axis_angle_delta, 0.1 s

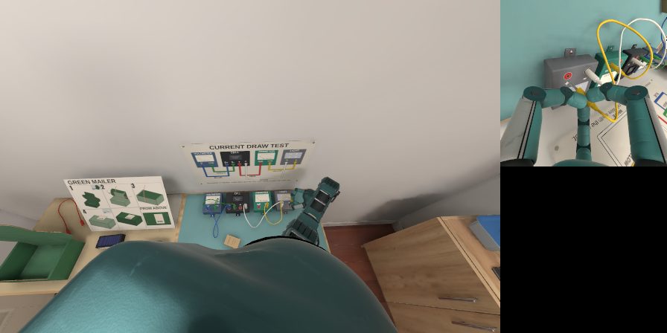R 502 39 83, -15 65 -74, -15 73 67, 5, tips 0 -5 131, 11 7 138, -12 7 137. Base. Head 31 54. Camera 92 38 887, 50 30 -81, 52 -85 0

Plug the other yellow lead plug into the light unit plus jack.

position: -0.2 0.1 -0.8; rotation: -0.25 -0.45 -0.86 0.5; gripper: 0.0; thumb: 0.0 -0.1 0.3; index: -1.6 -0.7 -1.4; middle: 1.5 -0.7 -1.3
base: 0.0 0.0 0.0
head: -0.1 0.0
